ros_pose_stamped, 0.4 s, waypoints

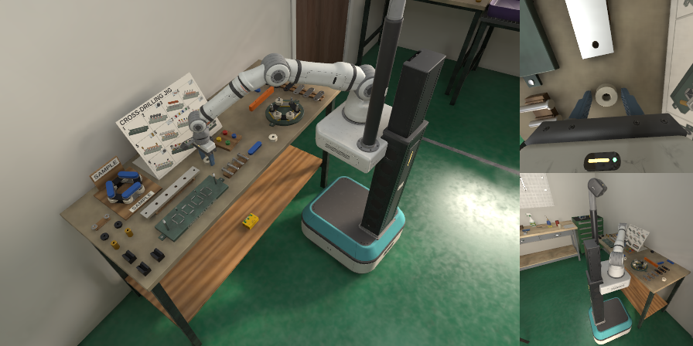R 453 592 17, 1 0 -100, 100 2 1, 54. Base. Camera -546 1135 1136, 51 -43 -75, -71 -70 -8
pose: {position: {x: 0.4531, y: 0.5918, z: 0.0171}, orientation: {x: 0.700, y: 0.714, z: 0.003, w: 0.002}}
gripper: {position: 0.0543}
base: {forward: 0.0000, left: 0.0000, turn_left: 0.000}

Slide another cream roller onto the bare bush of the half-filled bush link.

pose: {position: {x: 0.4531, y: 0.5918, z: 0.0171}, orientation: {x: 0.698, y: 0.716, z: 0.001, w: 0.002}}
gripper: {position: 0.0303}
